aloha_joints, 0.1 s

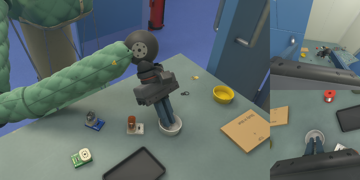R joints 52 34 -42 104 32 -96 -131, 891 -214 26, 59 -8 -81, -14 -99 0, 9. L joints 59 52 -31 138 50 -58 -133, 661 149 362, 79 -60 -10, -59 -80 12, 110. Torso joints 487. Camera 1100 -581 541, -48 53 -70, 73 68 2
[1.032, 0.904, -0.539, 2.401, 0.866, -1.013, -2.323, 1.00, 0.910, 0.589, -0.731, 1.824, 0.561, -1.675, -2.287, 0.08, 0.487]

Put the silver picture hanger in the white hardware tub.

[1.035, 0.903, -0.540, 2.398, 0.869, -1.015, -2.324, 1.00, 0.908, 0.588, -0.732, 1.821, 0.562, -1.676, -2.288, 0.15, 0.486]
